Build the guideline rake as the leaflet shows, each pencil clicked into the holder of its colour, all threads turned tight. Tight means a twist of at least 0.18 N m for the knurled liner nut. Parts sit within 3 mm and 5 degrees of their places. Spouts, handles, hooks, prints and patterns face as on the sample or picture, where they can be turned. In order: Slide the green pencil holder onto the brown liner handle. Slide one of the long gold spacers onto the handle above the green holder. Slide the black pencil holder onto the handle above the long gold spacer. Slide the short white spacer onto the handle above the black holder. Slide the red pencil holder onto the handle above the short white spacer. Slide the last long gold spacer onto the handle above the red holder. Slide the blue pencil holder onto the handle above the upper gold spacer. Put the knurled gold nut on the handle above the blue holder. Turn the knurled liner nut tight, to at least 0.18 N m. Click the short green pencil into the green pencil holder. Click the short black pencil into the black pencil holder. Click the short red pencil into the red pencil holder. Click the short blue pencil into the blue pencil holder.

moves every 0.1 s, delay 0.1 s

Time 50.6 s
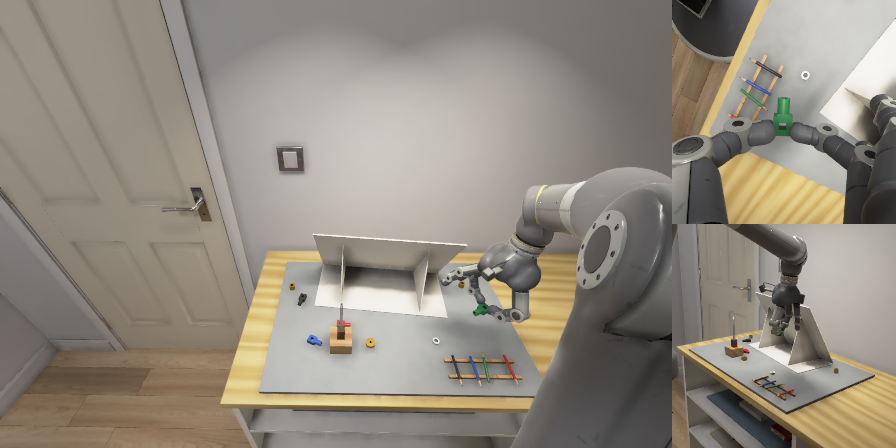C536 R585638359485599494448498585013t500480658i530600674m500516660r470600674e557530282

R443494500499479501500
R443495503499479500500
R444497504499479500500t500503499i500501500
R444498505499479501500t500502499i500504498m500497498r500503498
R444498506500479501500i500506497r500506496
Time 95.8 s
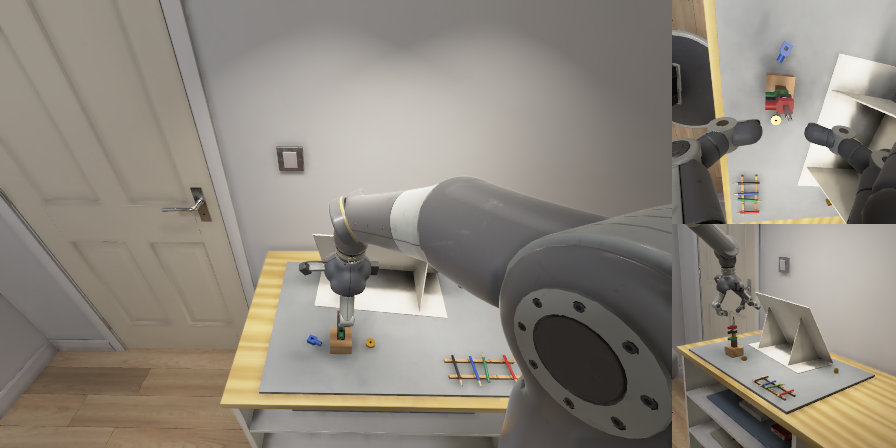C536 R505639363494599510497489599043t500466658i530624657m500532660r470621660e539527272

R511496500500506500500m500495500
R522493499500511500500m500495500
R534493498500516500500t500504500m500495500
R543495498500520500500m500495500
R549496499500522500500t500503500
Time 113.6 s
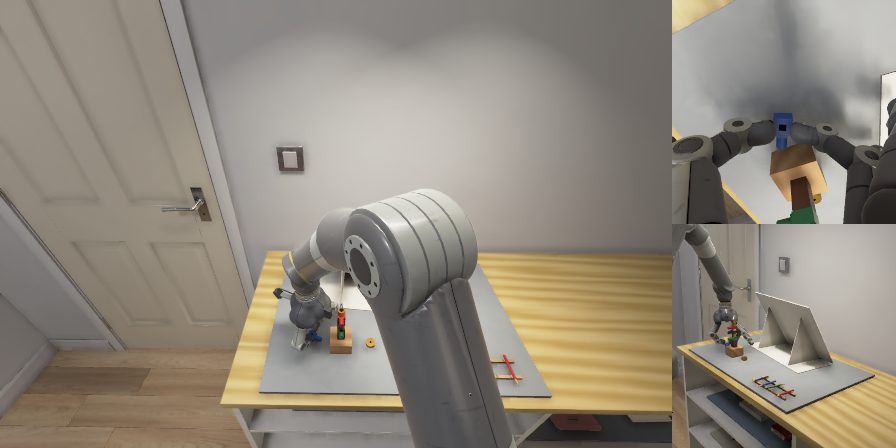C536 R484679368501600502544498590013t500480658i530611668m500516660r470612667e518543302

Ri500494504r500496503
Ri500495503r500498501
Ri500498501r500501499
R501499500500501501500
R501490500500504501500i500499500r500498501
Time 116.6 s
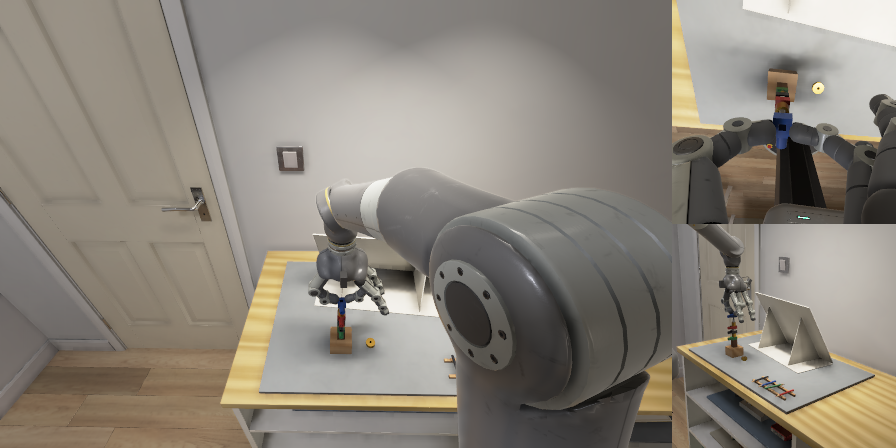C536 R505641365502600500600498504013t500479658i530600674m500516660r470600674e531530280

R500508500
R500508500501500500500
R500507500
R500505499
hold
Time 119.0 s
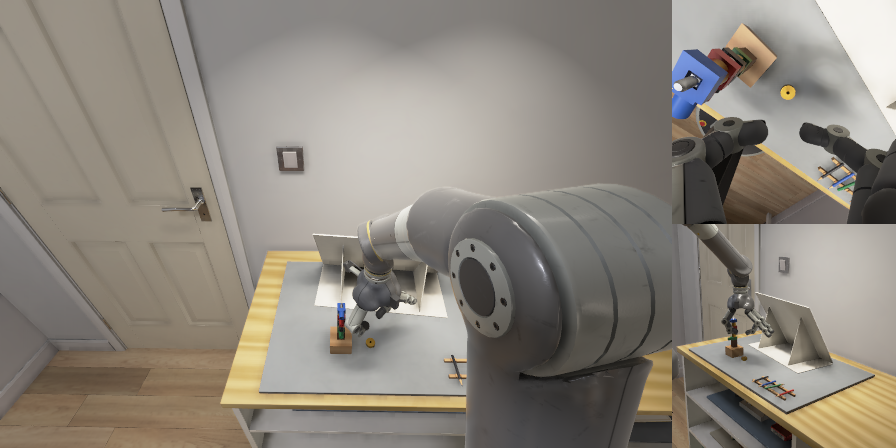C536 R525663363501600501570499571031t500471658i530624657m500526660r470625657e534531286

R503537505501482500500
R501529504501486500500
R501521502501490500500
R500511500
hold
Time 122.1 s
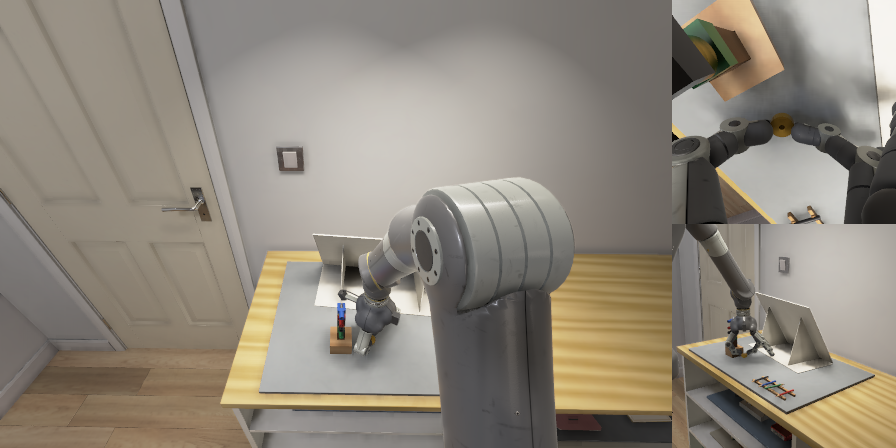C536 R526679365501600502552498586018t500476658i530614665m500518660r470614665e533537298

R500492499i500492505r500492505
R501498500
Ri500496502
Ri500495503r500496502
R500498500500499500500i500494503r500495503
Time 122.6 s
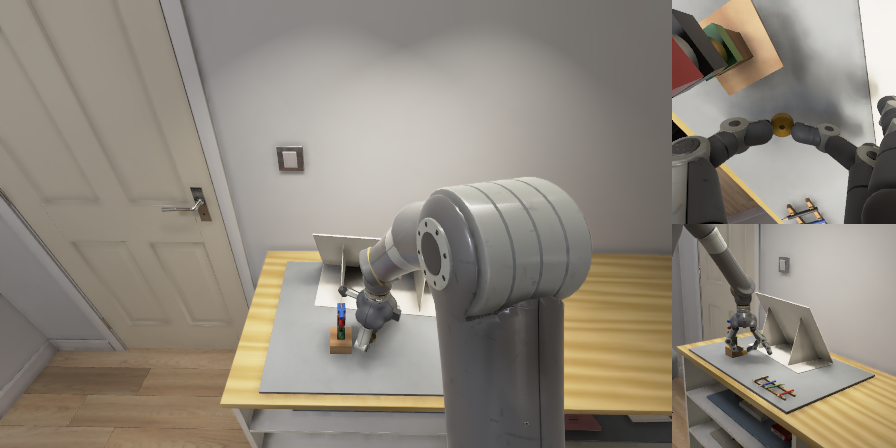C536 R526677365501600502552498586018t500477658i530605671m500518660r470606671e533536297

R500490500500496500500
R500482499500491500500
R500478499500482500500
R499477500500475500500
R500475500500470500500
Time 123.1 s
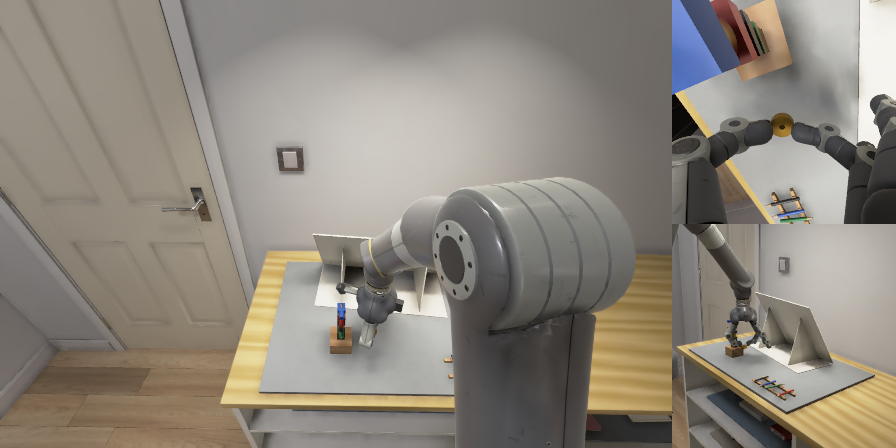C536 R526668365500600502528498596018t500477658i530600674m500518660r470601673e536533290

R499473500500468500500
R500472500500467500500
R499473500499467500500
R499473500499467500500
R499473500500467500500
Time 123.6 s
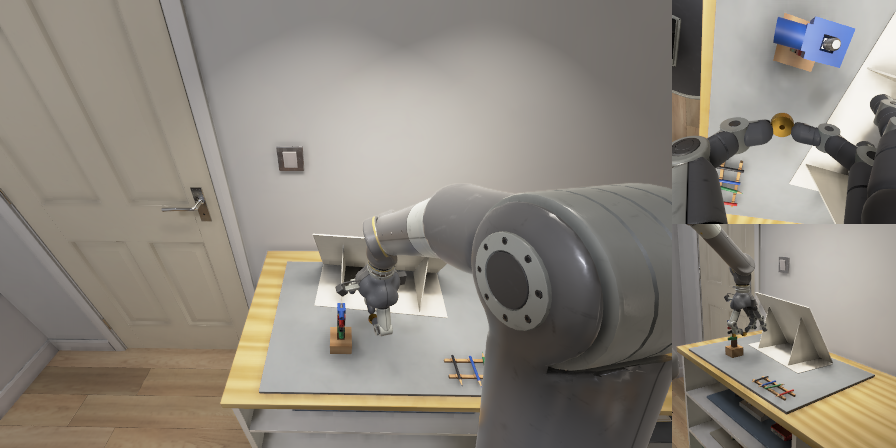C536 R525653365499600502466498594018t500477658i530600674m500518660r470601674e540530282

R499473499500467500500
R498473499499467500500
R497473499499467500500
R497473499500467500500
R496473498500467500500
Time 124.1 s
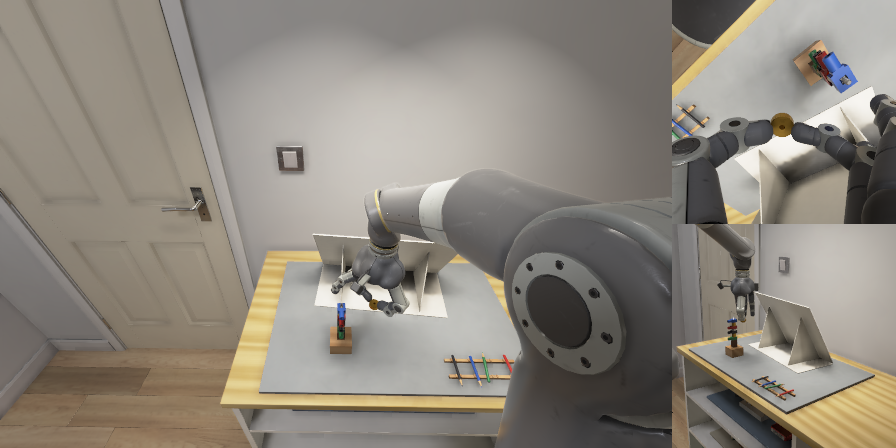C536 R524638364498600501417497555018t500477658i530600674m500518660r470601674e542528275

R495473498499467500500
R492475498499467500500
R488477497500467500500
R483481497500467500500
R478487500500467499500
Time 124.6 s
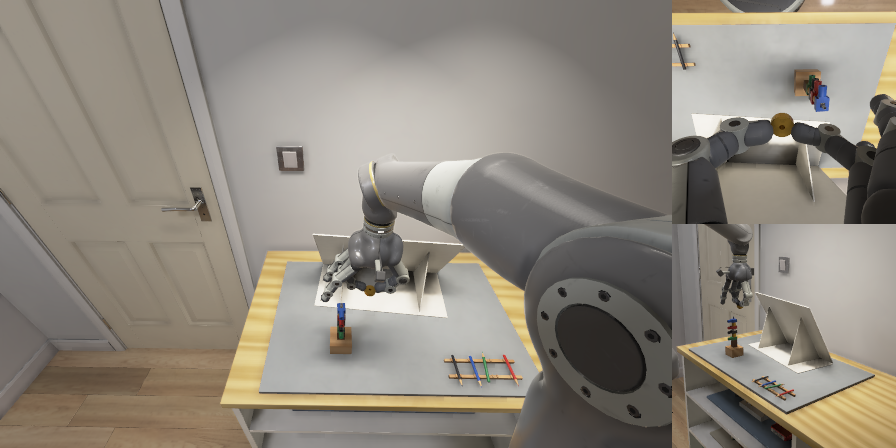C536 R518624363497600500400497495018t500477658i530600674m500518660r470601674e542527271

R476498503499467499500
R476506505499467500500
R478513505500467501500
R481518503501468501500
R487520501500471500500
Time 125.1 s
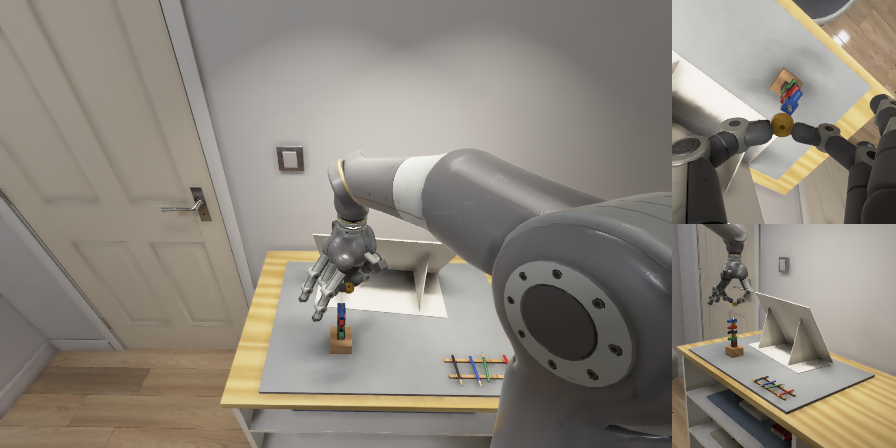C536 R506629365499600498423498436018t500477658i530600674m500518660r470601674e540528278

R492519501500474500500
R496515501500480500500
R499511500500486501500
R500506499501493501500
hold
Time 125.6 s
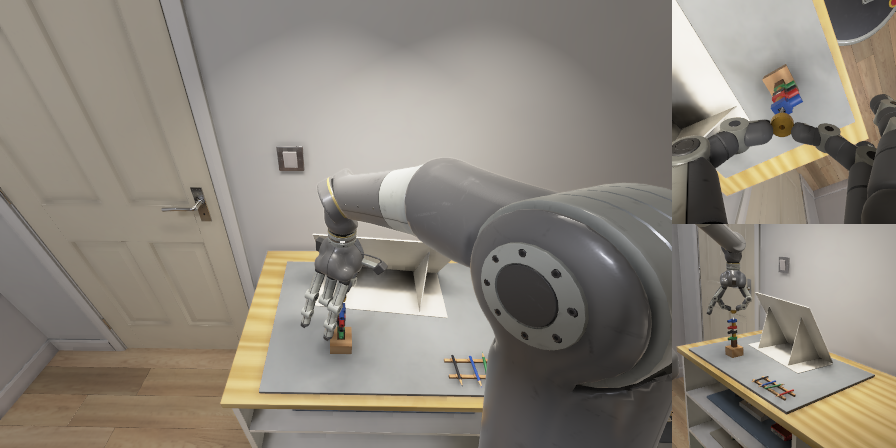C536 R504636365499600498448497415018t500477658i530600674m500518660r470601674e539530282

R500499500500500500500
hold
hold
R501502499501500500500
R502504499
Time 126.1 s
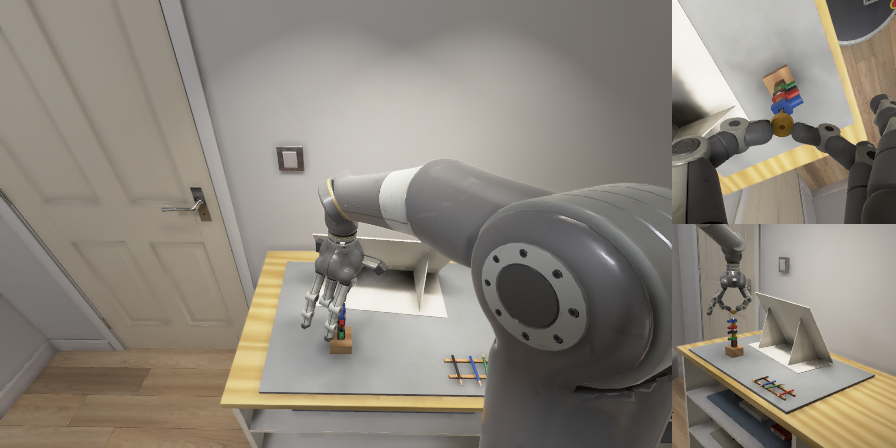C536 R504636365499600498448498414018t500477658i530600674m500518660r470601674e539529282

R501505500
R500505500
R500505500
R500505500
R501505500
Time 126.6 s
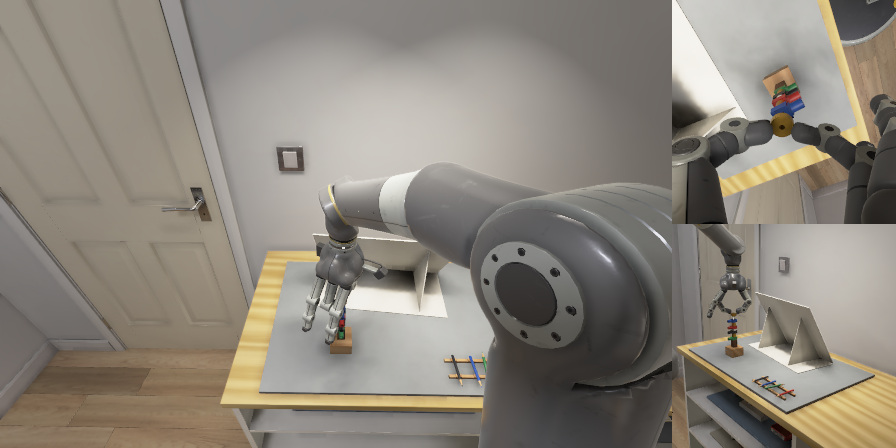C536 R504639365499600498448498414018t500477658i530600674m500518660r470601674e539530283

R500504500
R500502499
hold
hold
hold
R500500501500512500500t500505497i500499501m500493497r500498501
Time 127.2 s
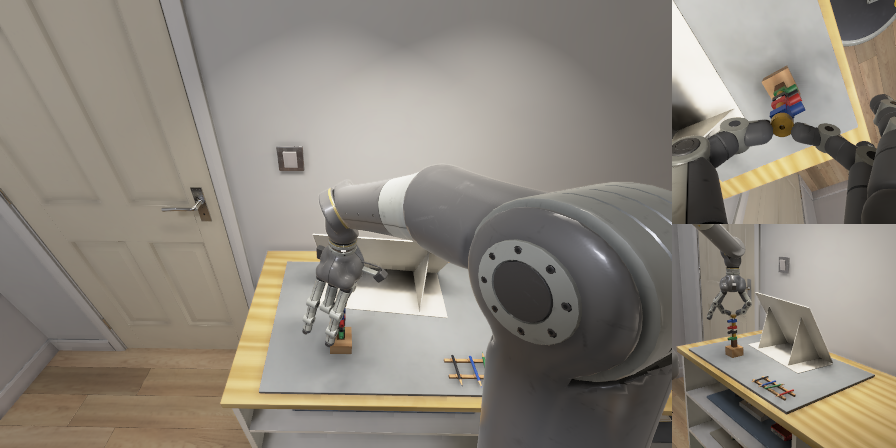C536 R504641365499600498448498414018t500477658i530600674m500518660r470601674e539530283

R500500501500525500500i500497502m500492497r500497501
R500500501500536500500t500506497i500496502
R500499500500544500500r500497501
R500499500500548500500i500497501r500497501
R500500500500549500500m500491496r500497501
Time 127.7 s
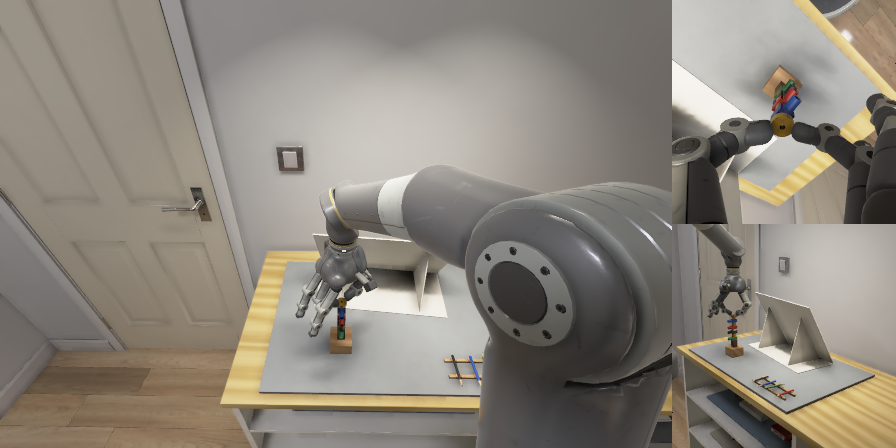C536 R504641365498600499409498460017t500477658i530596676m500518661r470597675e538530282

R501500501500548500500
R501500501500548500500e494499497
R501500501500549500500
R500500500500549500500
R501500500500548500500
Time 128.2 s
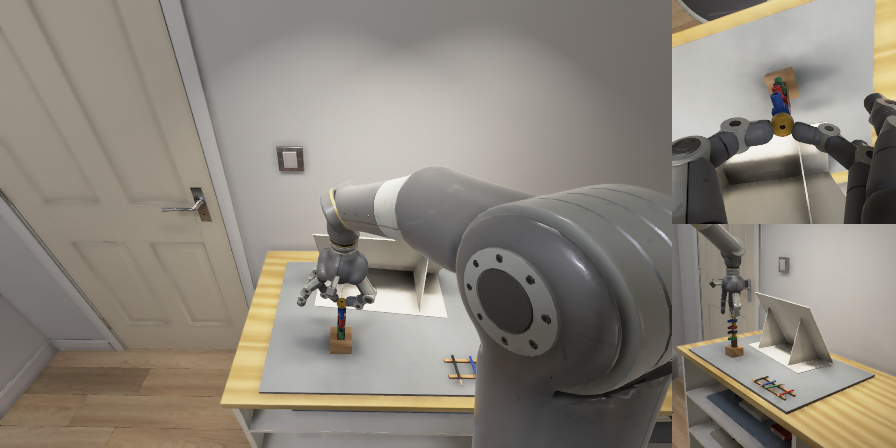C536 R504641365498600501413498550017t500477658i530595676m500518661r470595676e536530281

R501499500500548500500
R501499500500549500500
R501500499500549500500
R501500499500549500500
R501500499500549500500
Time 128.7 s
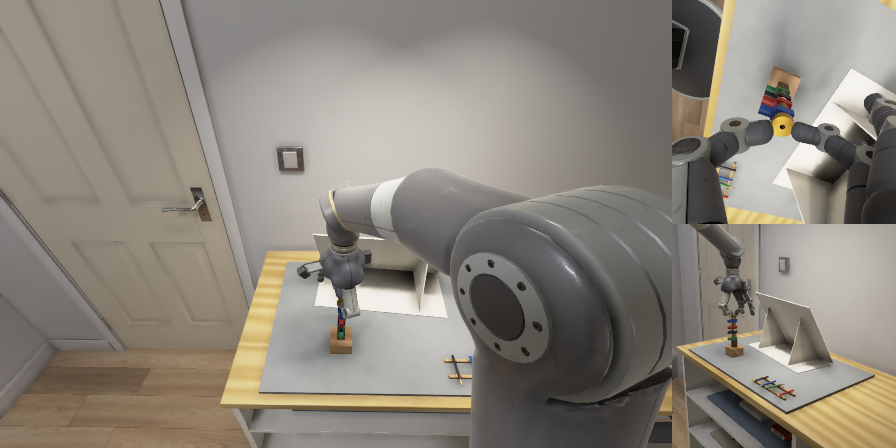C536 R505641365500600502488498599017t500477658i530595676m500518661r470595676e534529280

R501500499500548500500
R500500499500548500500
R500500499500549500500
R500500499500549500500
R500500499500549500500
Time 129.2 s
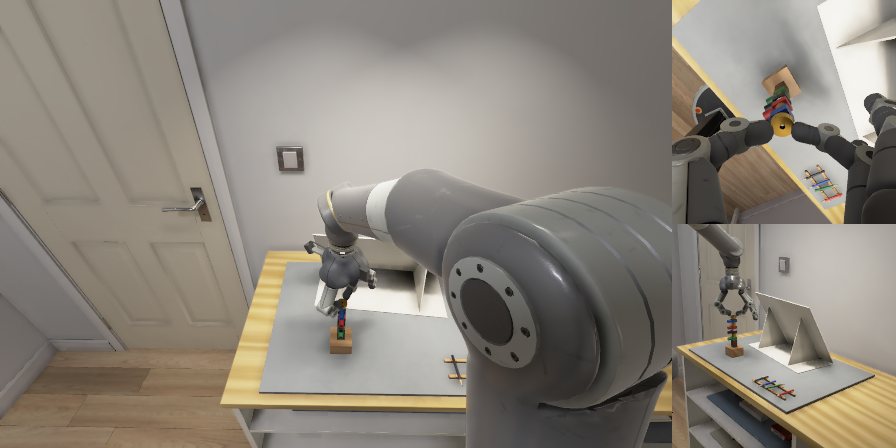C536 R505641365501600501573498568017t500477658i530595676m500518661r470595676e533529280

R500500500500549500500
R500500500500548500500
R500500499500548500500
R500500499500549500500
R500500500500550500500
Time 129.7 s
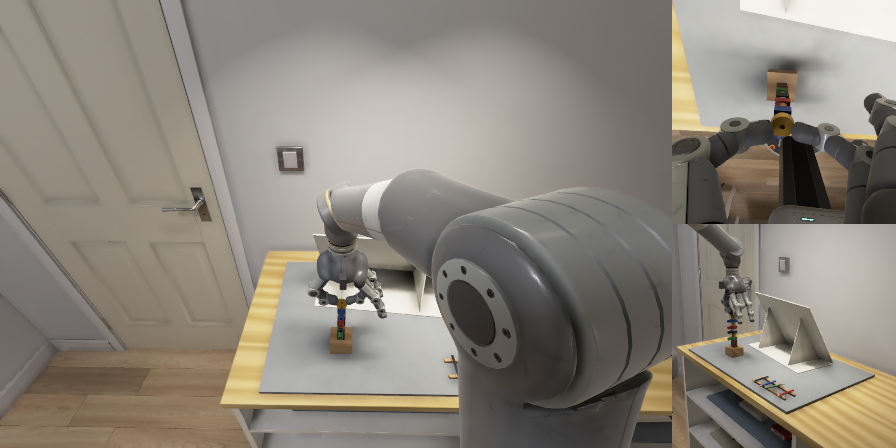C536 R505641365502600500598498482017t500477658i530595676m500518661r470595676e531530280

R499500500500551500500
R499500499500551500500
R500500499500551500500
R500500500500544500500
R499500500500534500500t500505498m500491495
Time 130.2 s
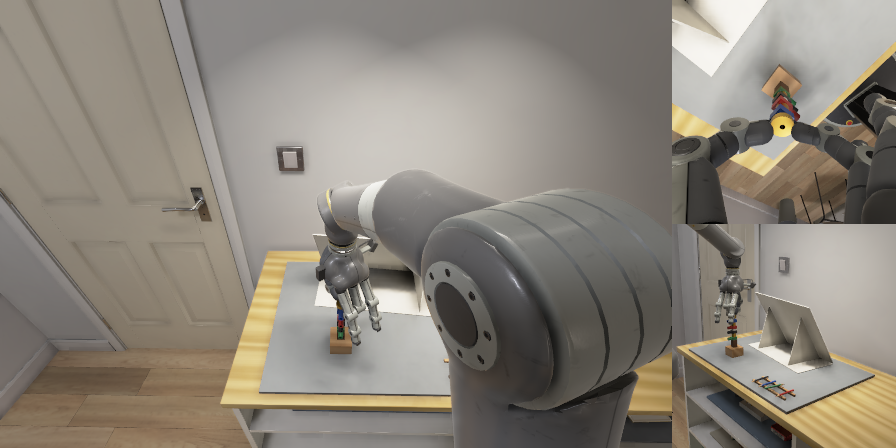C536 R505641364500600498541498409017t500477658i530595676m500518661r470595676e529530280

R499500500500521500500
R500500500500509500500
hold
hold
R500499500t500504498m500493496
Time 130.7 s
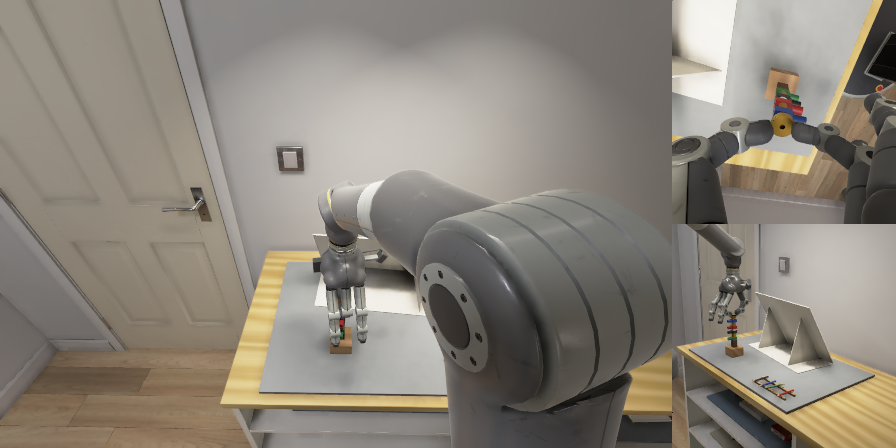C536 R504641364500600498516498401017t500477658i530595676m500518661r470595676e529530280

R500498500500496500500t500501500m500498499
R500498500500485500500t500499500m500501500
R501499500500473500500t500497500m500503500
R501500500500461500500t500496500m500504500
R501500500500453500500t500495500i500509496m500507500r500508496
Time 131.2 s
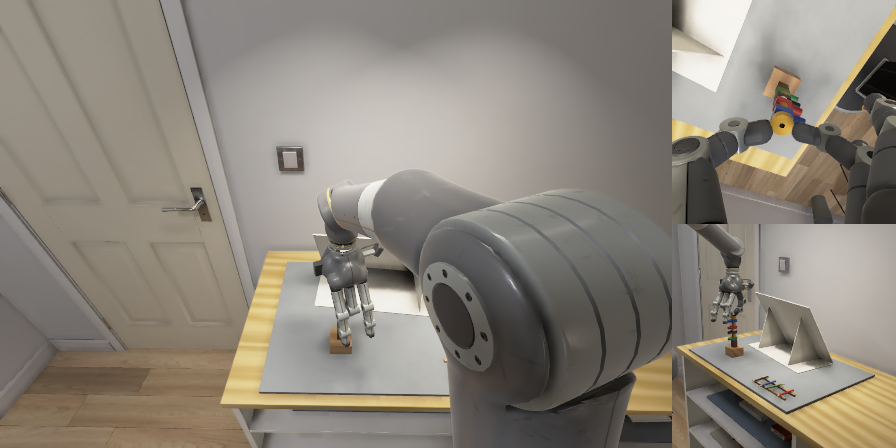C536 R504641365501600498552498415022t500475658i530595676m500520661r470595676e530530280

R501500500500451500500t500498500i500519490r500519490
R501500500500451500500i500519489m500503499r500520488
R501501501500450500500i500515490r500518488
R501501501500450500500i500510492r500512491
R500500501500450500500i500509492r500508493
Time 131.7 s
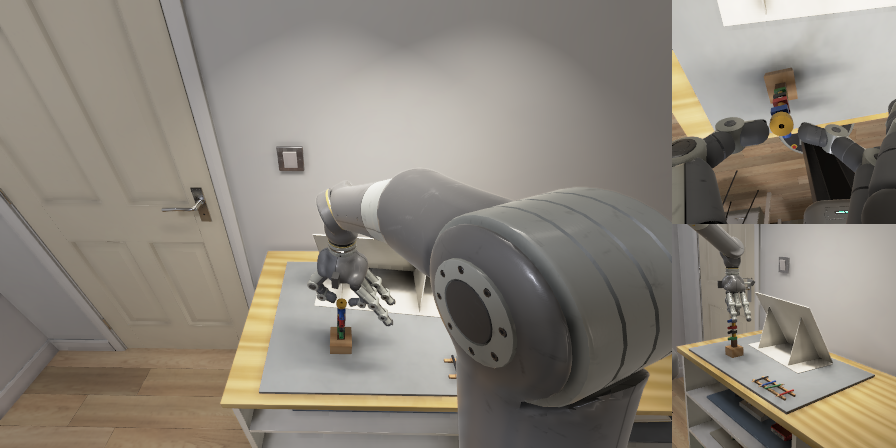C536 R505641365502600500600498493029t500473658i530618663m500525660r470620661e531530280

R500500501500451500500r500504496
R500500501500451500500i500505496r500503498
R500500501500450500500
R500500501500450500500
R500500500500452500500
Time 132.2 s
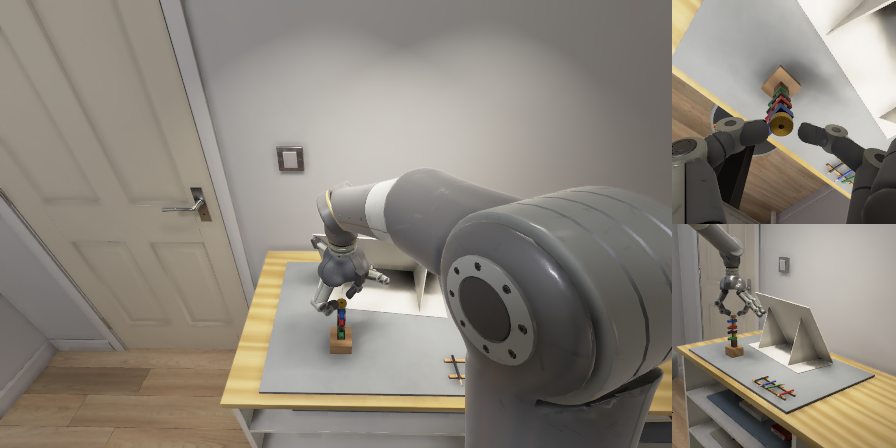C536 R505641366501600502563498577029t500473658i530625657m500525660r470625657e533530280

R499500500500452500500
R499500500500452500500e500500500
R499500500499453500500
R499500500499453500500
R500500500500453500500
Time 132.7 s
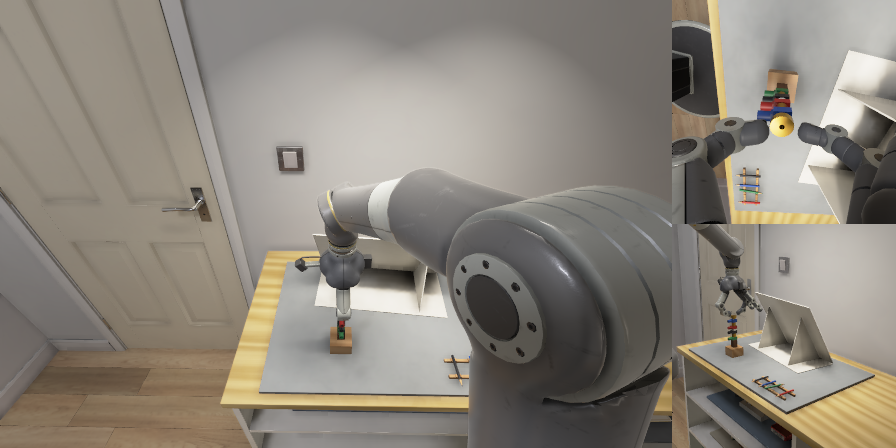C536 R504641366500600501477499597029t500473658i530625657m500525660r470625657e535530281

R500500499500453500500
R499500499500453500500
R500500500500452500500
R500500499500452500500
R500500499500453500500
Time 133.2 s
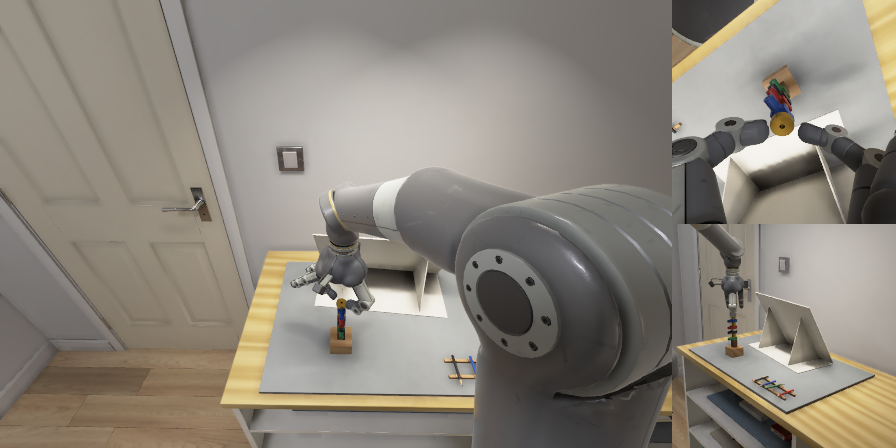C536 R504641365499600501409498541029t500473658i530625657m500525660r470625657e536530281

R500500499500453500500
R500500499500453500500
R500500499499452500500
R500500499499452500500
R501500500500453500500
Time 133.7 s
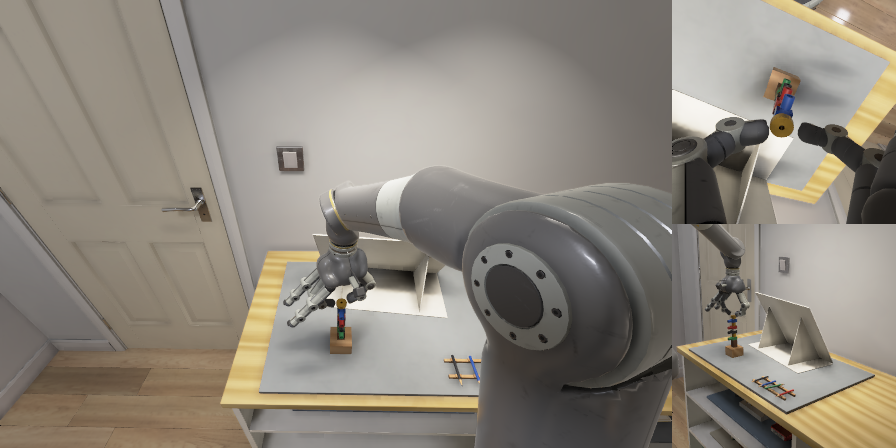C536 R504641365498600499412498453029t500473658i530625657m500525660r470625657e538530282

R501499500500452500500
R501499499500451500500
R500500500500458500500
R500500500500467500500
R501500500500480500500
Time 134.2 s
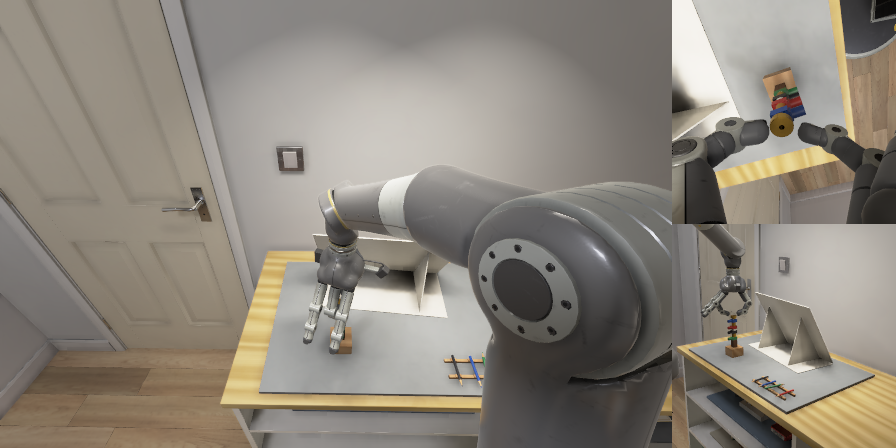C536 R504641364500600498474498403029t500473658i530625657m500525660r470625657e539530283

R501500500500493500500
hold
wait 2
Rt500502500m500498500
R500501500500504500500t500505500m500495500
R500501500500515500500t500505500
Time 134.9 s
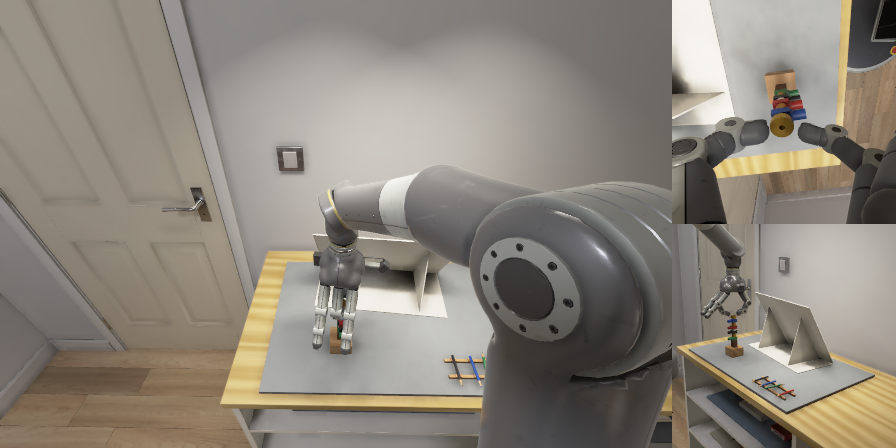C536 R504641364500600498480498402027t500473658i530625657m500524660r470625657e540530284

R499501500500527500500t500504500m500495500
R499500500500539500500t500503500m500495500
R500500500500547500500t500498500m500495500
R500500500500548500500t500500499m500497499
R500500500500548500500t500505496i500497503m500491495r500497503
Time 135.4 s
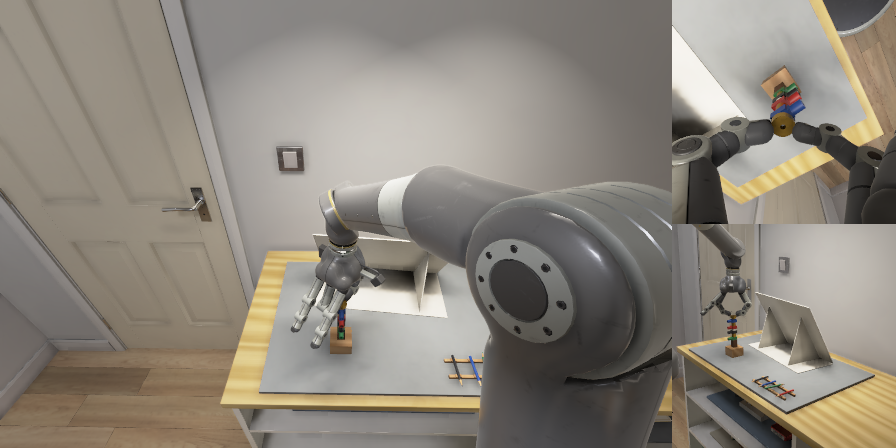C536 R504641365499600499424498435018t500476659i530625657m500518661r470625657e538530283

R500500501500548500500t500511494i500493506m500486491r500493506
R500500501500547500500t500512493i500491508m500483489r500493506
R500500501500547500500t500514493i500492506m500481489r500492506
R500500501500548500500i500492506r500492506
R500500500500547500500i500493505r500492506
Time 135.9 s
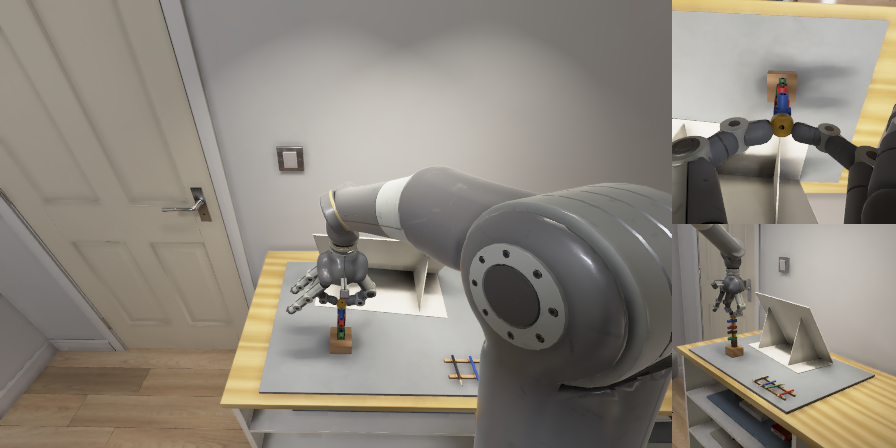C536 R504642365498600500402498521018t500476658i530613666m500518660r470616664e537530282

R501500500500547500500r500492505
R501500500500548500500r500492505e494500496
R501500501500548500500
R500500500500547500500i500502499r500493504
R501500500500547500500
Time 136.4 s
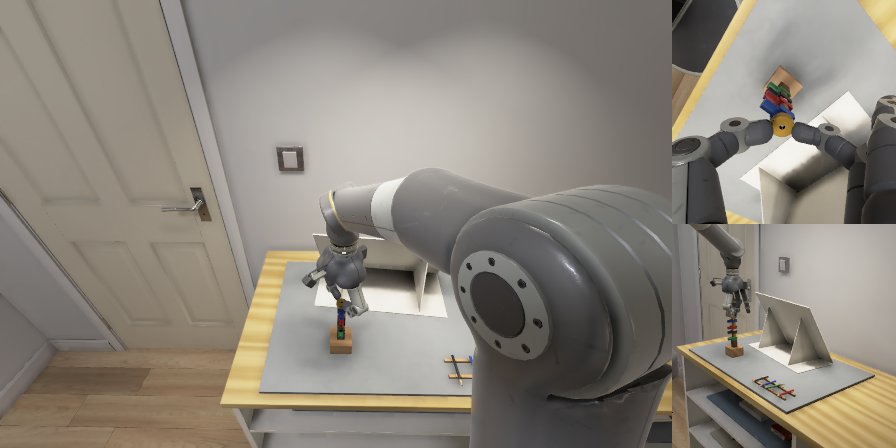C536 R504641366499600501457499590018t500477658i530606672m500518660r470605672e535530281

R501500500500547500500
R501500500500548500500r500497501
R501500500500548500500
R501500500500547500500r500497501
R501500499500548500500r500496502
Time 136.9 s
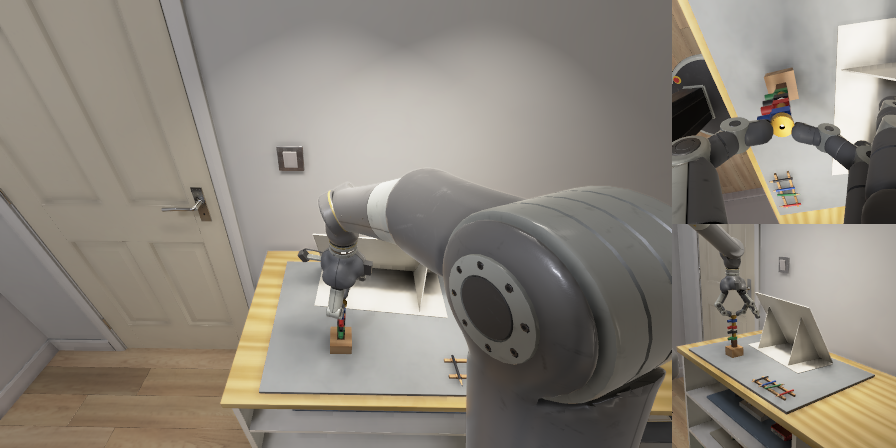C536 R505641365500600501545499589018t500477659i530608670m500518660r470598675e533530280

R501500499500549500500
R501500499500550499500
R500500499500550499500
R500501500501550500500
R500501499501549500500
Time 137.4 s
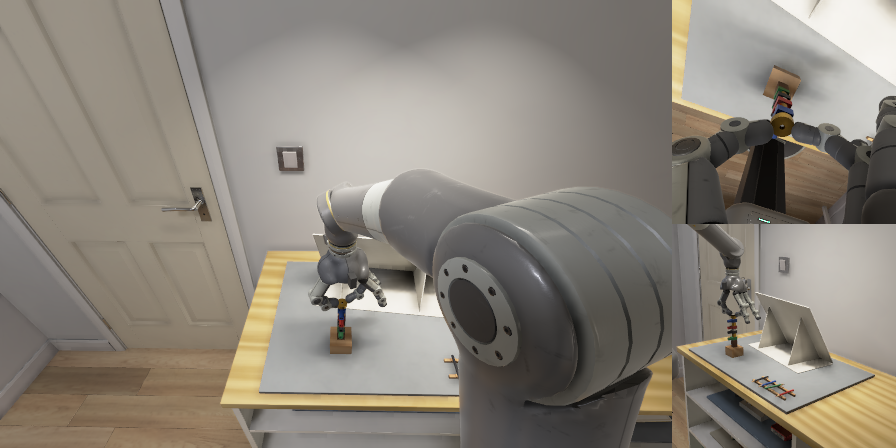C536 R505641365502600500599498515018t500477658i530608670m500518661r470595677e531530280

R501501499500549500500
R500501499500550500500
R500501499500550500500
R500501499500550500500
R499501499499549500500
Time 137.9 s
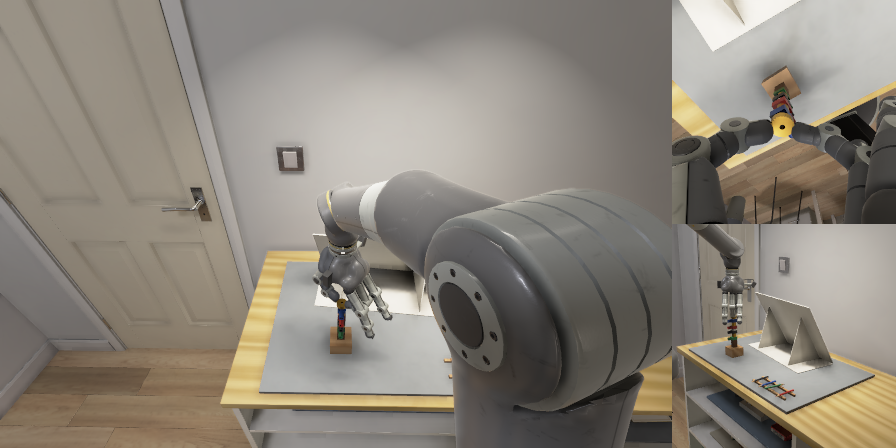C536 R505641365501600499570499428018t500477658i530608670m500518661r470595677e530530279

R499501500499543500500
R500501500500533500500
R500500499500520500500
R500500499500508500500
hold
